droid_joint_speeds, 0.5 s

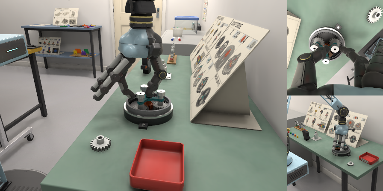R joints -42 40 -49 118 44 43 122, 627 15 86, -1 0 -100, -92 -40 1, 32, tips 0 -28 176, 30 124 157, 0 27 178, -30 124 157. Torso joints 471. Camera 681 -533 313, -7 91 -40, 100 8 1

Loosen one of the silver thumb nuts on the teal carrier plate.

[0.00, 0.00, 0.00, 0.00, -0.01, 0.00, -0.01, 0.86, 0.000, 0.010, 0.000, 0.000, 0.000, 0.000, 0.000, -0.012, -0.002, 0.000, 0.000, 0.000, 0.000]
